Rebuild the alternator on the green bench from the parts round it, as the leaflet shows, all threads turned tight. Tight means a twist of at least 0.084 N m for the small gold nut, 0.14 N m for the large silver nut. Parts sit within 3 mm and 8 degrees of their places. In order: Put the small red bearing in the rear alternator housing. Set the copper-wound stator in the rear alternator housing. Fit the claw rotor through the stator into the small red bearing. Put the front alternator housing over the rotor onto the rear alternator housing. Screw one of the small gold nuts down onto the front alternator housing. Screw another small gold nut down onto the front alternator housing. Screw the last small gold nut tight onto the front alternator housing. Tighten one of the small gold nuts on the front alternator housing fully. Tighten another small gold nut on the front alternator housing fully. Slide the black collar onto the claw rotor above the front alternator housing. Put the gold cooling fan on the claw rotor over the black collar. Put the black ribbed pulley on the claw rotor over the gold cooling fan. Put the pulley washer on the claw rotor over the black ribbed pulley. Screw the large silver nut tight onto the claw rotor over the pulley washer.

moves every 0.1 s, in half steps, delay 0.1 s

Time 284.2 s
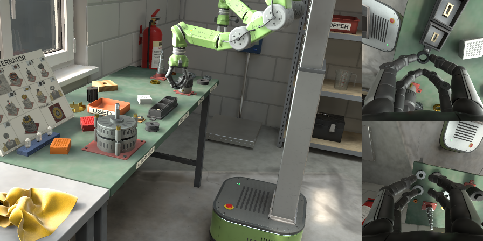C521 R561595821500600500492500400023t518481646i518520647m482519646r482481647e605555760 L502632705500600500400500492022t519520646i518482646m482494646r482505646e566564661

B502560501
B502562501
B501564501
B501566501
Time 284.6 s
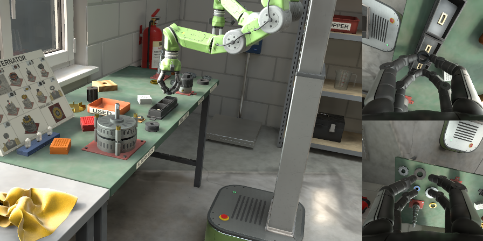C521 R551595795500600500492500400023t518481646i518520647m482519646r482481647e595555734 L493632679500600500400500492022t519520646i518482646m482494646r482505646e557564635

B502566501
B502564501
B501562501
B501559501
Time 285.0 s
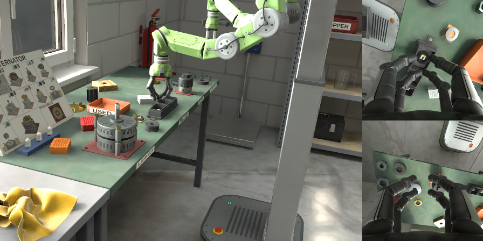C521 R541594767500600500493500400023t518481646i518520647m482519646r482481647e585555707 L483632651500600500400500492022t519520646i518482646m482494646r482505646e548564608

B501555501
B501549501
B501543501
B501537501
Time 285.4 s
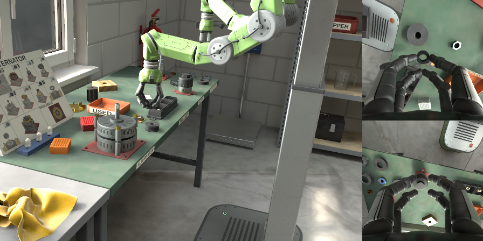C521 R533594745501600500493500400023t518481646i518520647m482519646r482481647e578555685 L475632628500600500400500492022t519520646i518482646m482494646r482505646e540564587

B501530501
B501522501
B500514500
hold
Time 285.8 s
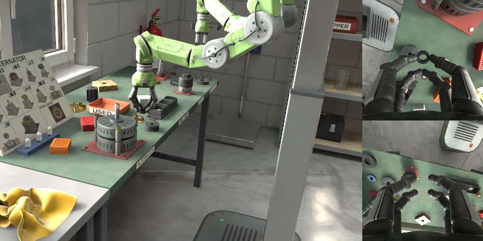C521 R529594733501600500493500400023t518481646i518520647m482519646r482481647e574555676 L471632616500600500400500491022t519520646i518482646m482494646r482505646e537564577

hold
hold
hold
hold
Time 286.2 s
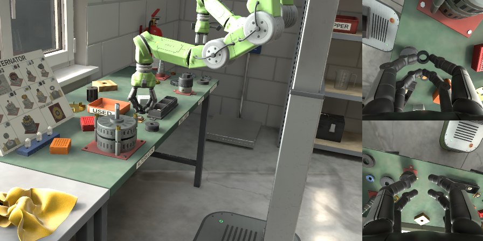C521 R529595734500600500493500400023t518481646i518520647m482519646r482481647e575555676 L471632617500600500400500491022t519520646i518482646m482494646r482505646e537564577

hold
hold
hold
hold
